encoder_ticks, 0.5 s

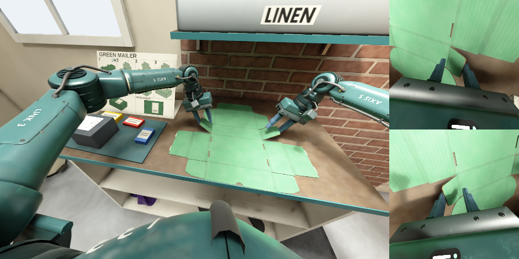R joints 91 45 -92 71 -70 78 -154, 566 -241 51, 2 36 -93, 2 93 36, 40. L joints 95 21 -100 68 -69 70 -138, 569 48 49, 2 -34 -94, 3 94 -34, 41. Torso joints 292. Base. Head 10 42. Camera 111 15 407, 73 13 -67, 17 -99 0
3084,2557,998,2860,1249,2939,292,40,3131,2288,912,2826,1264,2840,480,41,292,0,0,2048,2161,2526

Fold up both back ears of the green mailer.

3070,2551,1037,2894,1289,2894,317,28,3128,2267,935,2830,1297,2782,483,28,293,0,0,2048,2160,2526
